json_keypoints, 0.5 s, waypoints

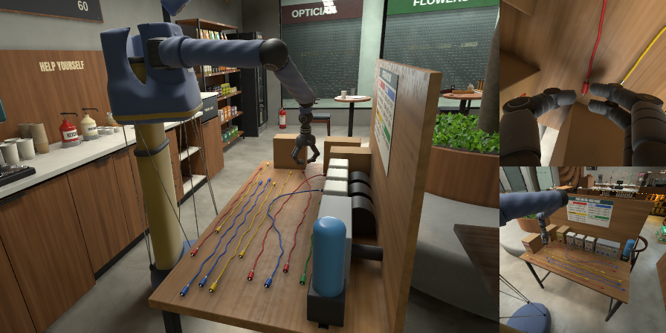R 768 -119 66, 1 7 -100, -99 -16 -2, 19, tips 0 -21 158, 15 20 160, -15 20 160. Base. Camera 543 -1743 637, -5 94 -34, 100 4 -5
{"arm": {"points": [766.6, -127.9, 185.6, 786.7, -116.4, 66.3, 748.4, -122.4, 65.5], "thumb": [0.0, -21.3, 158.3], "index": [15.2, 20.0, 160.0], "middle": [-15.2, 20.0, 159.9]}, "base": [0.0, 0.0, 0.000]}

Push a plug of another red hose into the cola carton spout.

{"arm": {"points": [766.4, -128.5, 162.0, 786.6, -117.5, 42.5, 747.2, -122.1, 42.0], "thumb": [0.0, -21.8, 158.6], "index": [15.2, 20.5, 160.2], "middle": [-15.2, 20.4, 160.2]}, "base": [0.1, 0.7, 0.000]}
